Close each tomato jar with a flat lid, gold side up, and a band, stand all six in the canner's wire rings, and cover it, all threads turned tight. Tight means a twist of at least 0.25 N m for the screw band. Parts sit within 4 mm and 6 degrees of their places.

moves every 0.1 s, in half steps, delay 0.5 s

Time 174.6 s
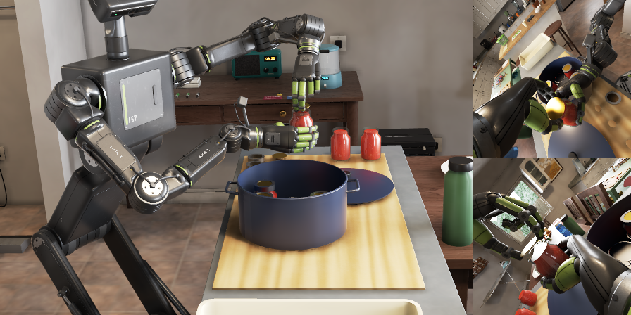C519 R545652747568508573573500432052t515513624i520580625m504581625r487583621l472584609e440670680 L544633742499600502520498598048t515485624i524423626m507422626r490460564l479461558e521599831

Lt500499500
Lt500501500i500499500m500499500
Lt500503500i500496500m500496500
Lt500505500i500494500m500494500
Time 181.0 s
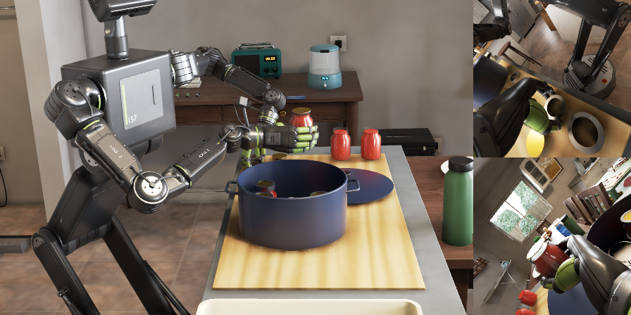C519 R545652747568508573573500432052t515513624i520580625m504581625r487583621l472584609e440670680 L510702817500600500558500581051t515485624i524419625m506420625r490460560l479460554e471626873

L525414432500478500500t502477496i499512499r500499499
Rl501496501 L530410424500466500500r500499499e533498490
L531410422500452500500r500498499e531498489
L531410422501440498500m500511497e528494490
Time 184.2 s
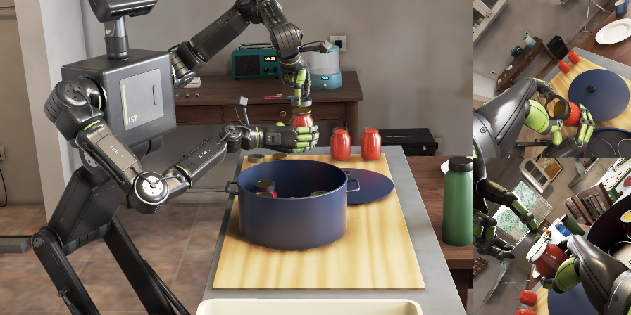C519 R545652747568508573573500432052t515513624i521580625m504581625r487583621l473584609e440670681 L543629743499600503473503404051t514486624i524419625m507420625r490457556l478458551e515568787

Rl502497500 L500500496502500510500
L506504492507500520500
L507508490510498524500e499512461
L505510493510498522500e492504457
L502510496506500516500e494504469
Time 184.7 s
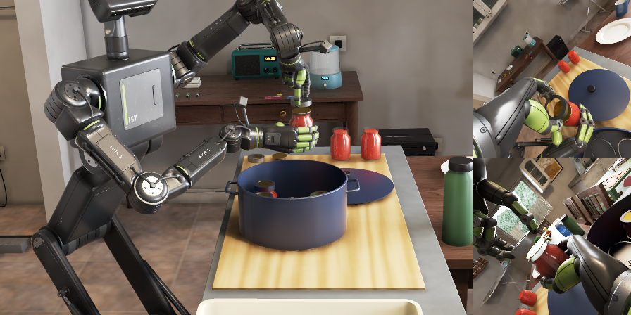C519 R545652746568508573573500432052t515513624i520580625m504581625r487583621l472584609e440670680 L543629743499600503473503404051t514486624i524419625m507420625r490457556l478458551e515569787

L498508499502500510500e499506482
L492504503
L488502503501500498500
L486502503497500486500
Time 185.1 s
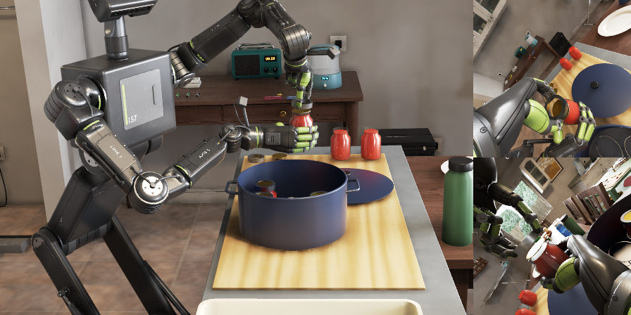C519 R545652747568508573573500432052t515513624i521580625m504581625r487583621l472584609e440670680 L544630742489599506473503404051t514486624i524419625m507420625r490457556l478458551e515571782

L488504502493502475500
L490506502492502473500
Rl500496501 L493508501492502477500
L496506500495500487500
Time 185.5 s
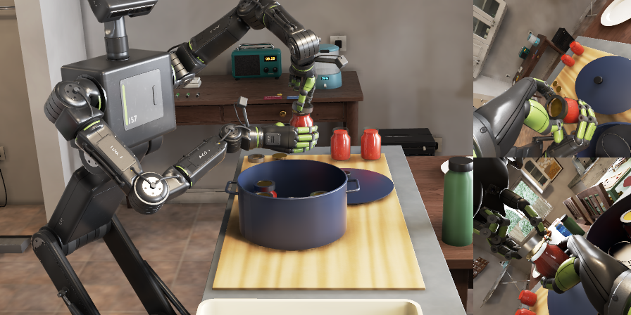C519 R545652747568508573573500432052t515513624i521580625m504581625r487583621l472584609e440670680 L544633742479597510473504404051t514486624i524419625m507420625r490457556l478458551e515571779

L497502501500506496500
L497500501501542503500t503475495m499512497
L497498501499582506500e499486549
Rl502497500 L497498503499602506500
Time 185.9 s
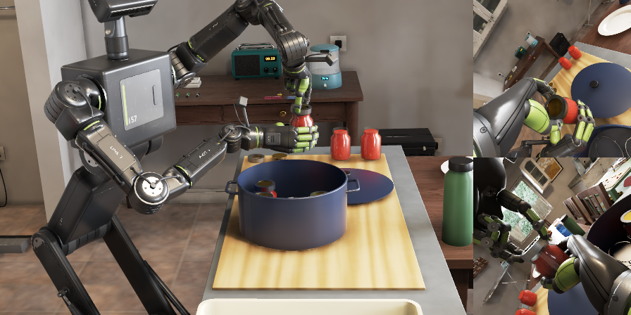C519 R545651747568508573573500432052t515513624i521580625m504581625r487583621l472584609e440670680 L543635742493600507473505404051t514486624i524419625m507420625r490457556l478458551e513568782

L496500500499604506500e515514587
L496500498499604506500t501473494i499514498m500512497e529542599
L499500497498604506500
L499500497497604507500
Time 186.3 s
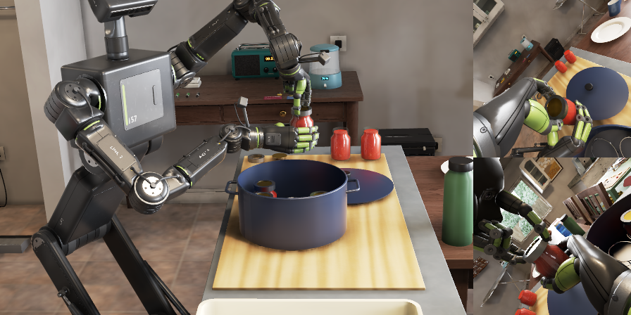C519 R545652746568508573573501432052t515513624i520580625m504581625r487583621l472584609e440670681 L543636742499600505461504408051t515486624i524419625m506421625r490457556l478458551e513567785

L496500498499604508500t501474495
L494500499499604506500
L494500499499604506500
L496500498499600506500t501475495i499512498m500511497
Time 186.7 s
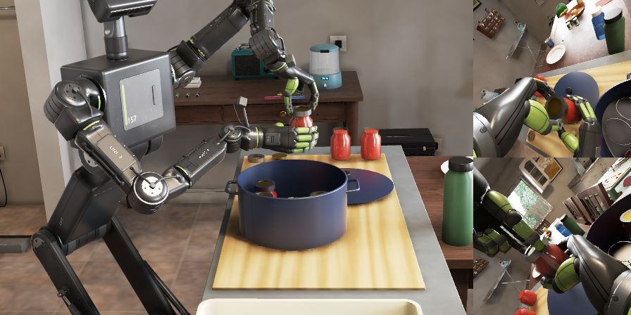C519 R545652747568508573573501431052t515513624i520580625m504581625r487583621l472584609e440670680 L543636742498600506408501461051t516486624i523419625m506421625r490457556l478458551e515569803

L498500499499594506500t501476496e498544540
L496500498499590506500t501477496i499512499m501511498
L496498498499590506500e517554505
L496500498499594506500t501476495e527562488
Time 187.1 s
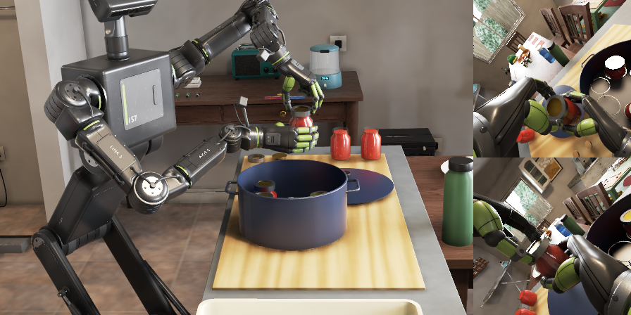C519 R545652747568508573573501432052t515513624i520580625m504581625r487583621l472584609e440670680 L544636742498600505407497536051t515486624i523419625m506421625r490457556l478458551e517580825

L497502501499600506500t502475495
L496500500499604506500
L494498498498606506500t502473495i499514498m500513497
L494498498498586504500
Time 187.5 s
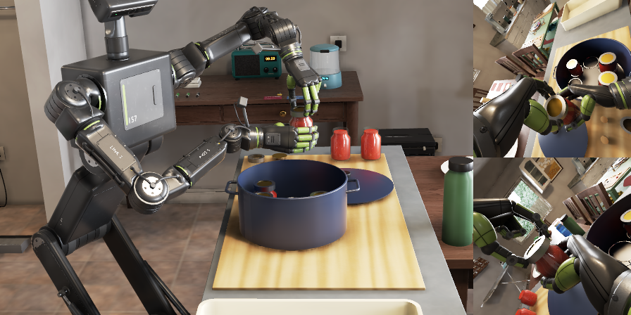C519 R545652747568508573573501432051t515513624i520580625m504581625r487583621l472584609e440670680 L544636742498600506453494588051t515486624i523419625m506421625r490457556l478458551e517591834

L494498498499546502500
hold
hold
Lt502474495
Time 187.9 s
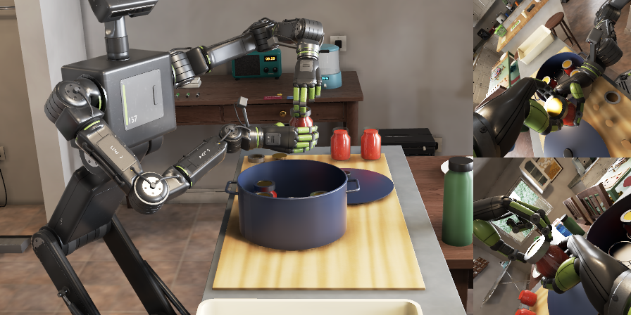C519 R545652747568508573573500431051t514513624i521579625m504580625r487583621l472584609e440670680 L544636742498600506523494597051t514486624i524419626m507420625r490457556l478458551e523599828

Lt501485498i499507499m500507499
Lt500499500i500501500m500501500
Rt503536491i500481497m500491498l500496501 Lt500502500i500498500m500498500
Lt500503500i500496500m500496500
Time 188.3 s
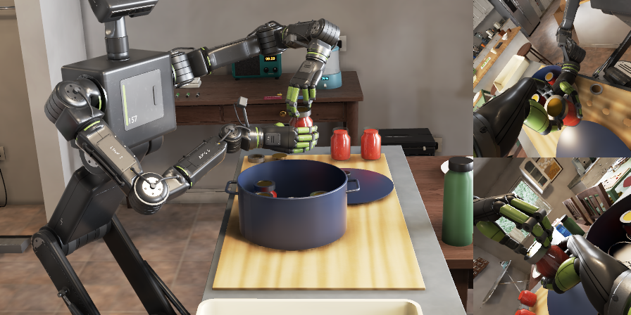C519 R545652746568508573573500431051t514513624i521579625m504580625r487583621l472585609e440670680 L544636742499600506559496581051t514486624i524420626m507421625r490457556l478458551e526601820

Lt500506500i500493500m500493500r500501502l500501501
Lt501506500i500495500r500502504l501502503
Lt501503500i500498500m500497500r500503505l501502506
Li500501500r500501506l500500504
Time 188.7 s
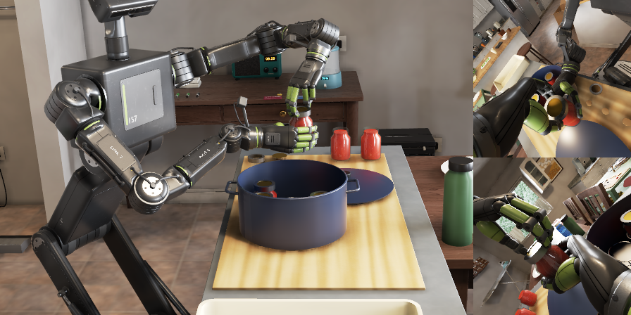C519 R545652747568508573573500431051t514513624i521579625m504580625r487583621l472584609e440670680 L544636742499600506559496581052t514486624i524419625m507420625r490457556l478458551e526601820

L497498501501480498500l500501502
Rl502497500 L497498501502440496500t500499500r500499503l500500502e481492549
L495496502501410494500r500500502
L495496502499400493500r500500502
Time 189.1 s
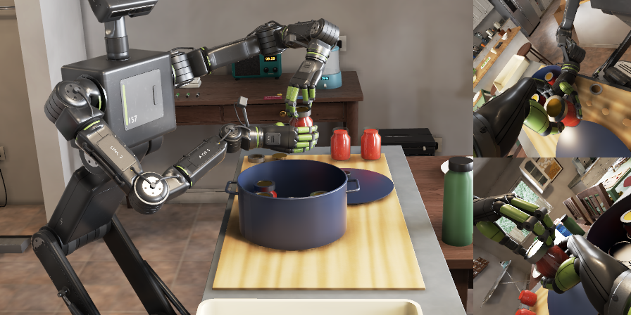C519 R545651747568508573573500432051t515513624i521580625m504580625r487583621l472584609e440670680 L544636742499600506559496581065t514493624i524413626m507414625r490458558l478459552e526601820

L496498500499402493500l500500501
L496496498501404494500r500501501
L497496497500404496500e489478511
L496498498500404496500l501500501
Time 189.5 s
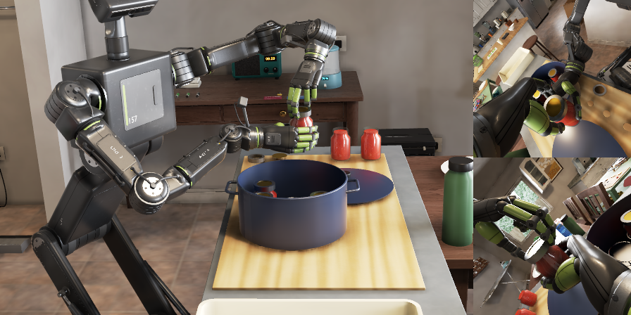C519 R545652746568508573573500432051t515513624i521580625m504580625r487583621l472584609e440670680 L544637742499600507541494591065t515493624i524414626m507413625r490459564l478461557e524600824

L496496500501404494500
L498496499501400494500l501501501e510460452
L498496499501396494500
L496496498501394494500e512450416
